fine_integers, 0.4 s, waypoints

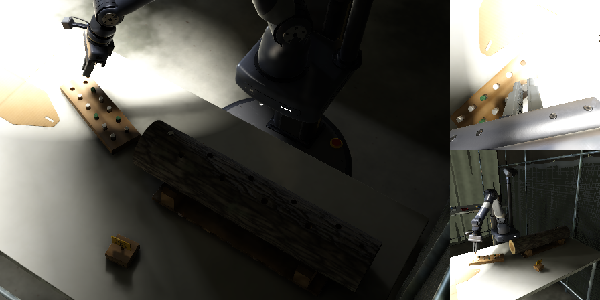R 465 -388 95, 25 -24 -94, -70 -72 0, 11. Base. Camera 1346 561 1519, -50 -28 -82, -55 84 5
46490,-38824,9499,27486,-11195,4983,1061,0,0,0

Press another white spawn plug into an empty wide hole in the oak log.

50102,-25870,15689,29349,-6989,5215,0,-4,-1,-1
